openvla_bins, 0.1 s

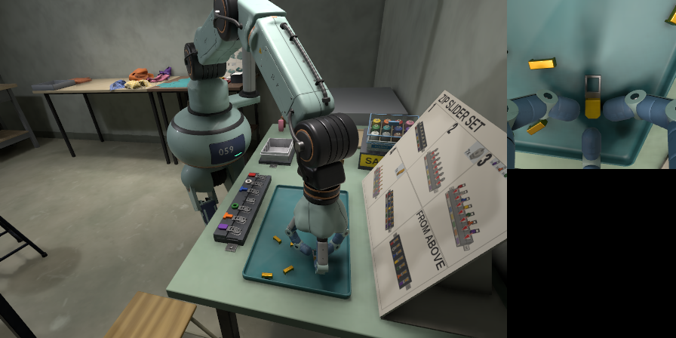R 126 175 526, 7 87 48, 81 23 -53, 24, tips 0 -20 133, 17 10 133, -17 10 133. Base. Camera 433, -8 -87 -48

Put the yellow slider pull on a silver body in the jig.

128 128 128 128 128 128 43 128 128 128 128 128 128 128 128 128 128 128 128
